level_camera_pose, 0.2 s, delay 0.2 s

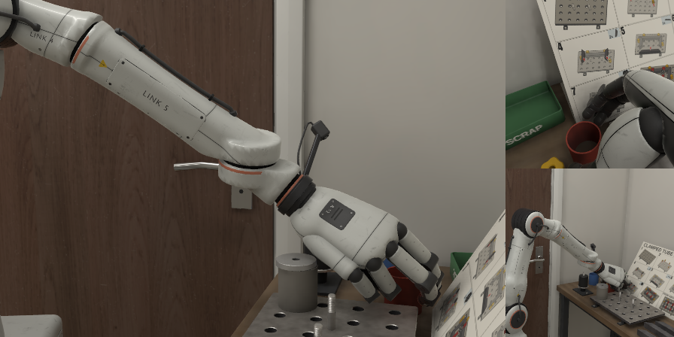R 219 338 926, 52 76 38, 58 1 -81, 72, tips 21 20 176, 34 113 178, 9 113 178, -14 57 94, -30 55 84. Camera 388, 0 18 98, 100 1 0
R555584482552576538558501419072t500500500i500500500m500500500r500500500l500500500

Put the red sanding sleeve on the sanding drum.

R555584482552576538558501418043t500515500i500486500m500486500
